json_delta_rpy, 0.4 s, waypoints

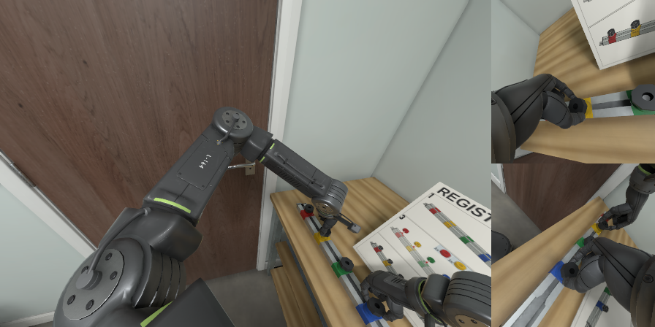R 418 -61 56, -8 -19 -98, 41 89 -20, 15, tips 11 20 104, 14 58 105, 6 37 55, -8 34 50, -18 33 45. L 527 107 57, -19 2 -98, -98 9 20, 15, tips 14 -20 104, 15 -59 105, 5 -37 55, -8 -33 49, -18 -33 45. Base. Camera 116 64 548, 58 59 -57, 71 -70 0

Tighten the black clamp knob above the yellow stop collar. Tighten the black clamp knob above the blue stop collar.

{"right": {"position": {"x": 1.9, "y": -0.9, "z": 0.1}, "rotation": {"roll": 0.6, "pitch": -0.1, "yaw": -60.2}, "grip": 0.00, "thumb": {"thumb_x": 6.0, "thumb_y": 26.0, "thumb_z": -9.0}, "index": {"index_x": 2.8, "index_y": -24.9, "index_z": -9.1}, "middle": {"middle_x": 0.0, "middle_y": 1.0, "middle_z": -2.0}, "ring": {"ring_x": 0.0, "ring_y": 1.0, "ring_z": -2.0}, "little": {"little_x": 0.0, "little_y": 1.0, "little_z": -1.4}}, "left": {"position": {"x": -0.3, "y": -1.3, "z": -0.8}, "rotation": {"roll": -0.4, "pitch": -0.4, "yaw": -59.5}, "grip": 0.00, "thumb": {"thumb_x": 1.9, "thumb_y": -27.2, "thumb_z": -10.1}, "index": {"index_x": 2.3, "index_y": 28.7, "index_z": -11.2}, "middle": {"middle_x": 0.0, "middle_y": -1.0, "middle_z": -2.0}, "ring": {"ring_x": 0.4, "ring_y": -1.1, "ring_z": -1.4}, "little": {"little_x": 0.2, "little_y": -0.7, "little_z": -1.1}}, "base": {"forward": 0.1, "left": -0.1, "turn_left": 0.0}}
